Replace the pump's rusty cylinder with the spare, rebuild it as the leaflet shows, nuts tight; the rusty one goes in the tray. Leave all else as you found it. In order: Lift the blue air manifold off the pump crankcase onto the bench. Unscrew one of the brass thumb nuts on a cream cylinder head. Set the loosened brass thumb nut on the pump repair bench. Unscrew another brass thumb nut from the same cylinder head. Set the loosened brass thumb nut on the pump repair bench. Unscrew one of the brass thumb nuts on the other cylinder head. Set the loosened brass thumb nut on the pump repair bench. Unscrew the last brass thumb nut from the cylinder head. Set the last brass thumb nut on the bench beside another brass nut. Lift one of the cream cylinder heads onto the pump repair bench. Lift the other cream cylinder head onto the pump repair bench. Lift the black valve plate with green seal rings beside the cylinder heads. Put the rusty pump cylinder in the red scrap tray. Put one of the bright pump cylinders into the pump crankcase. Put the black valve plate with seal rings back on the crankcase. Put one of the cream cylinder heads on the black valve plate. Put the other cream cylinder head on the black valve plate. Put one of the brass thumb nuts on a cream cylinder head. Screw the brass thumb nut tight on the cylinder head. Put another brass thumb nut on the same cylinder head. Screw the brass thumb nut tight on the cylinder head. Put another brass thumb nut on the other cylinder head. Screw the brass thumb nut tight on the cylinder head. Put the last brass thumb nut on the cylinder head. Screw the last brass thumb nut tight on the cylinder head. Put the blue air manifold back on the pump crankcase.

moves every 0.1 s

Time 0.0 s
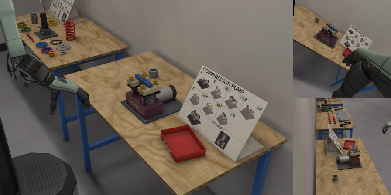C533 R416711555500600500591500542115t519487648i527625649m505626650r484626645e355692607

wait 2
Ri501500500m501500500r500488501
Ri502500500m502500500r500451492
Ri503500500m502500500r502429465
Rm502500500r503438437
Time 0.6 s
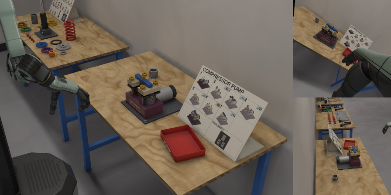C533 R416711555500600500591500542115t519487648i529625649m507626650r483578637e355692607

Rr503470443
hold
Rr500500491
Ri500499500r500500498
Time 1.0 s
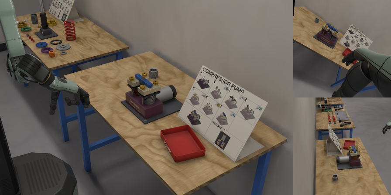C533 R416711555500600500591500542115t519487647i530625649m508626650r486548580e355692607

R503500504t500504501i500494501m500496500
R508500510t500507501i500491501m500493500
R516501521t500510501i500489500m500490500
R525502531t500510500i500489500m500489500
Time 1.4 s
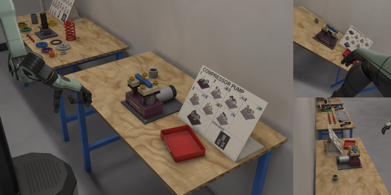C533 R420711560500600500591500542104t520494649i530615650m508619650r486548580e357693609

R530502539t500511500i501489500m500489500
R532501541t500511500i501490500m500489500
R532502542t500511500i500489500m500489500
R533502541t500511500i500489500m500489500
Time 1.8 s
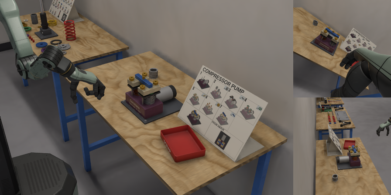C533 R434712577500600500591501542077t520507649i531602650m508605650r486548580e362697619

R533502541t500511500i500489500m500489500
R533502541500498499500t500510500i500489500m500489500
R532502541t500510500i500495500m500489500
R532502542501498500500t500509500i500495500m500495500
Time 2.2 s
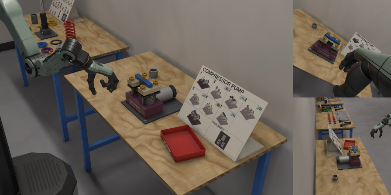C533 R448713595500600499590501543052t520520649i531589650m508591650r486548580e368699627

R532502542501497500500t500502500m500495500
R533502541500496499500t500503500
R533501541500496499500i500498500
R533501541500497499500t501512498i499494499m500494498r500501497
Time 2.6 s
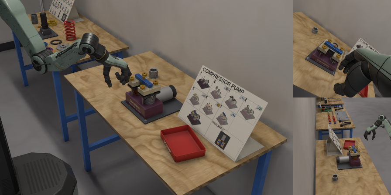C533 R463714614499600500588501548043t520524649i531586650m508587650r486548580e375698635

R532501541500497499500t500501500i500499500m501500500r500501500
R532502541500497499500i500502500m500501500
R533502541501497499500m500503501r500499502
R533501541501497499500i500502500
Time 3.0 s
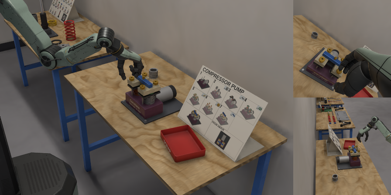C533 R478715632499600500585501552041t520526649i531586650m508586650r486549580e384695642

R532501540500498499500
R531501539
R525501532500499499500
R517500522
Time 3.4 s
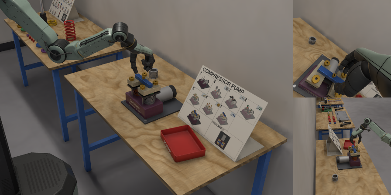C533 R491716649499600500584501554042t520526649i531587650m508586650r486548580e392690648

R509500511
hold
hold
hold
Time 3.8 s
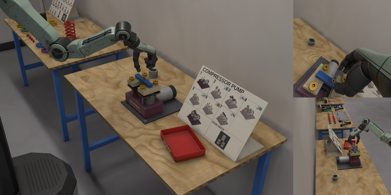C533 R493716651500600500584500555042t520526649i531587650m508586650r486548580e393689649

hold
R500500501
R500500502 B500500499
B500500497
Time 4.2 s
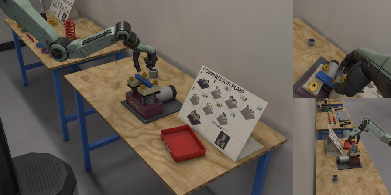C533 R493716652500600500584500554042t520526649i531587650m508586650r486548580e393689650

R500500502 B500500496
R500500503 B500500495
R500500505500499500500 B500500493
R501500506 B500500492
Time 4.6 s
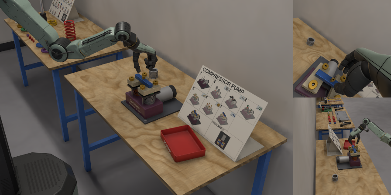C533 R493716650500600500584500554042t520526649i531587650m508586650r486548580e393690649

R501500507500499500500 B500500491
R500499510500498500500 B500500490
R500499511500498500500 B500500489
R500500513500498500500 B500500488
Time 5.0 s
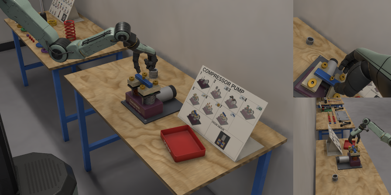C533 R493716648500600500585500553042t520526649i531587650m508586650r486548580e393690648

R500500514500498500500 B500500487
R500500515500498500500 B500500486
R501500516500497500500 B500500485
R501500518500497500500 B500500484
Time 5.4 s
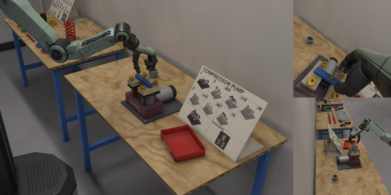C533 R493716647500600500585500553042t520526649i531587650m508586650r486548580e393690647

R501499520501497500500 B500500483
R500500521501497500500 B500500483
R500500522500497500500 B500500482
R501500523500496500500 B500500481
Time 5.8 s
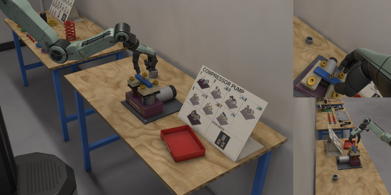C533 R493716646500600500586500552042t520526649i531587650m508586650r486548580e393690646

R501500523500496500500 B500500479
R501500524500496500500 B500500479
R500500525500496500500 B500500479
R500500527500496500500 B500500478
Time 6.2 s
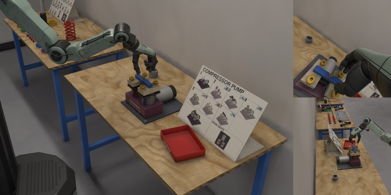C533 R493716645500600500586500552042t520526649i531587650m508586650r486548580e393691645

R501500528500496500500 B500500477
R501500528501496500500 B500500477
R501500529501496500500 B500500477
R501500529500495500500 B500500476
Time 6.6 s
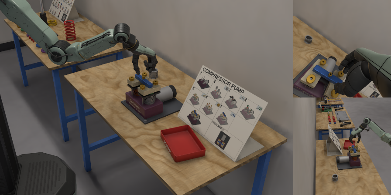C533 R493716645500600500586500551042t520526649i531587650m508586650r486548580e393691644

R501500530500495500500 B500500476
R501500530500495500500 B500500476
R501500531500495500500 B500500475
R502500532501495500500 B500500475
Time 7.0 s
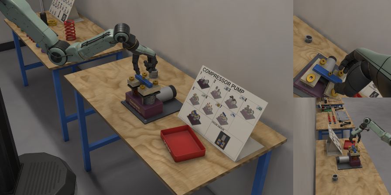C533 R493716644500600499586500551042t520526649i531587650m508586650r486548580e393691643

R502500531501496500500 B500500475
R501499531500495500500 B500500476
R501500532500495500500 B500500476
R501500532500495500500 B500500476
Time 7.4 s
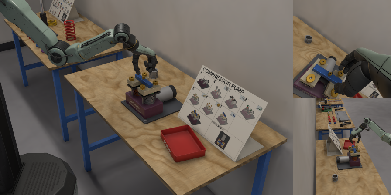C533 R493716644500600500586501551042t520526649i531587650m508586650r486548580e393691642

R501500531500495500500 B500500476
R501500531500495499500 B500500476
R501500531501495500500 B500500476
R502500530501495500500 B500500477
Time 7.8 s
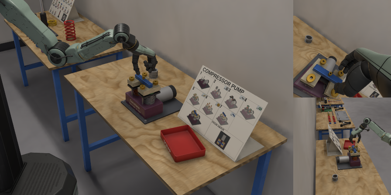C533 R493716644500600500586500551042t520526649i531587650m508586650r486548580e392692642

R502499530500496500500 B500500477
R501500530500496500500 B500500477
R501500530500495500500 B500500478
R501500529501495500500 B500500479
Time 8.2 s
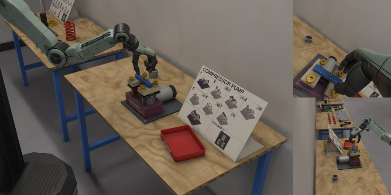C533 R493716645500600499586501552042t520526649i531587650m508586650r486548580e392692641

R501499528501496500500 B500500480
R501500528500496500500 B500500481
R501500527500496500500 B500500481
R501500525500496500500 B500500482
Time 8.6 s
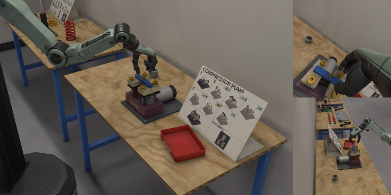C533 R493716646500600500586501552042t520526649i531587650m508586650r486548580e392692641

R501499524500496499500 B500500483
R501500523500496499500 B500500484
R501500522501497500500 B500500484
R501500521501497500500 B500500485
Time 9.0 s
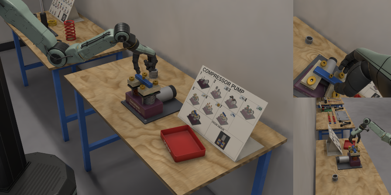C533 R493716646500600500586500552042t520526649i531587650m508586650r486548580e392692640

R501500520500497500500 B500500487
R500500519500497500500 B500500488
R500499518500497500500 B500500489
R500500516500497500500 B500500490
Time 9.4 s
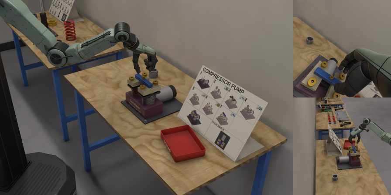C533 R493716648500600500585500553042t520526649i531587650m508586650r486548580e392692641

R501500514 B500500491
R501500513500498500500 B500500492
R500500511 B500500493
R500500510501498500500 B500500494
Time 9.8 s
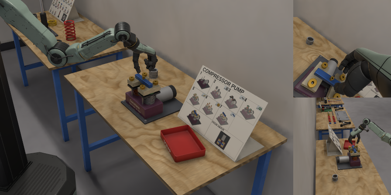C533 R493716649500600500585500553042t520526649i531587650m508586650r486548580e392692641

R500500509 B500500496
R500499508500499500500 B500500497
R500500506
R500500504500499500500
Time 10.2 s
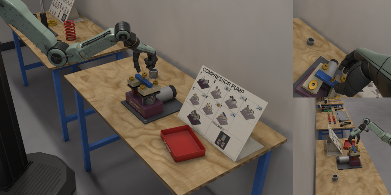C533 R493716650500600500584500554042t520526649i531587650m508586650r486548580e392692641

R499500503
R498500503 B502500500
R497500502 B504500500
R497500502 B505500500
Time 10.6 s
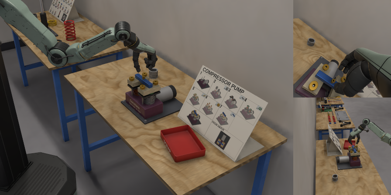C533 R493716651500600500584500554042t520526649i531587650m508586650r486548580e392692641

R495500502 B505500501
R493500502 B506500501
R492500502 B508500500
R492500503 B509500500
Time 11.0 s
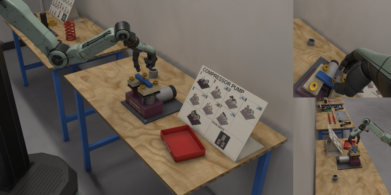C533 R493716651500600500584500554042t520526649i531587650m508586650r486548580e393694641

R492501503 B510500500
R490501503 B511500500
R489500503 B511500500
R488499504 B512500500
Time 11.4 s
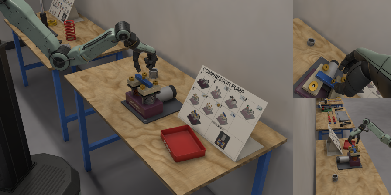C533 R493716651500600500584500554042t520526649i531587650m508586650r486548580e394697641

R487500504 B513500500
R487501504 B514500500
R487500504 B515500500
R486500505 B515500500
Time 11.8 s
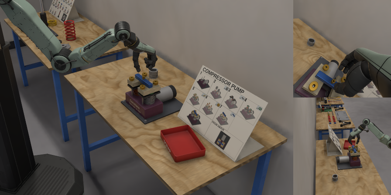C533 R493716652501600500584500554042t520526649i531587650m508586650r486548580e395700640

R485500505 B515500500
R484500505 B516500499
R484500505 B517500499
R485501505 B517500500
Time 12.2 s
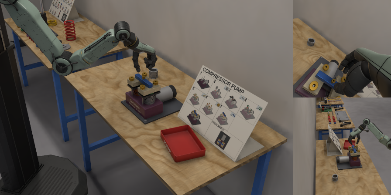C533 R493716651501600500584500554042t520526649i531587650m508586650r486548580e397703639

R485501505 B517500500
R484500505 B517500500
R484500505 B517500500
R484500505 B516500500
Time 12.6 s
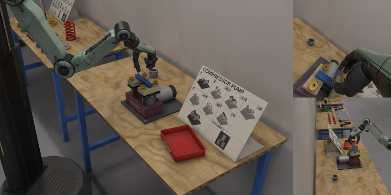C533 R493716651501600500584500554042t520526649i531587650m508586650r486548580e399706637

R484500505 B516500500
R485500505 B516500500
R485500505 B516500500
R486500505 B516500500
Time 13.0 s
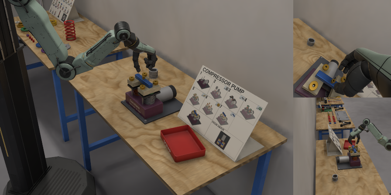C533 R493716651501600500584500554042t520526649i531587650m508586650r486548580e400708636

R486500505 B515500500
R486500504 B514500500
R487500504 B514500500
R488500504 B513500500
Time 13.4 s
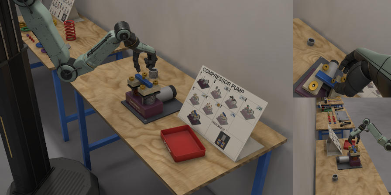C533 R493716651501600500584500554042t520526649i531587650m508586650r486548580e402710635

R489500504 B512500500
R489500504 B511500500
R490500503 B511500500
R491500503 B510500500
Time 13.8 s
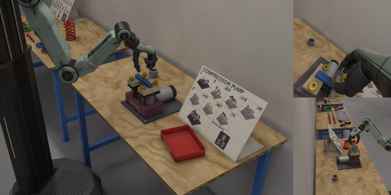C533 R493716651500600500584500554042t520526649i531587650m508586650r486548580e403711634

R492500503 B508500500
R493500502 B507500500
R494500502 B506500500
R495500502 B505500500
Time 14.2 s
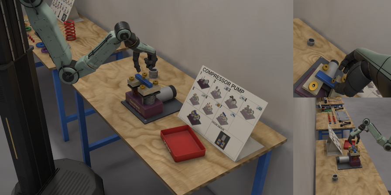C533 R493716651500600500584500554042t520526649i531587650m508586650r486548580e404712634

R496500501 B504500500
hold
R499500500 B502500500
hold
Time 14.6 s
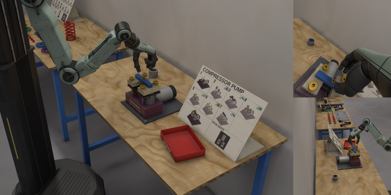C533 R494716651500600500584500554042t520526649i531587650m508586650r486548580e404712633

hold
R500500500
hold
hold
R499509500
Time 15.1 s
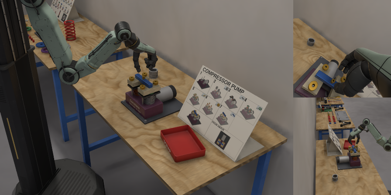C533 R494716651500600500584500554042t520526649i531587650m508586650r486548580e404712633

R498519500
R497528500
R498532500t500503500i500498500m500498500
R499529500t500506500i500495500m500495500
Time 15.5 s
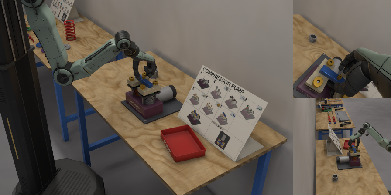C533 R493729651500600500584500554040t520527649i531586650m508586650r486548580e397714634

R500523500t500509500i500492500m500492500
R500513500t500511500i500490500m500490500
Rt500511500i500489500m500489500
Rt500501500i500499500m500499500r500500499
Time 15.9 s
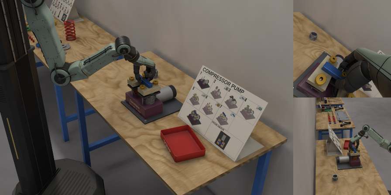C533 R493733651500600500584500554021t520536649i531576651m508576651r486548580e393715634

Rt501508497i499497498m500497498r500501497
Rt502518493i499493497m500493496r500500496
R500495500t502524491i498489496m499489495e500495500
R500487500t502521493r500500496e500487500
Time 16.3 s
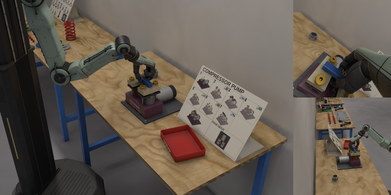C533 R493732651500600500584500554019t520539648i530576649m508576649r486548576e393714634

R500479500t502521493i498488496m499488495e501481500
R500473500r500500497e503479500
R500473500r500501497e503479500
R500477500i499488497r500501497e502479500
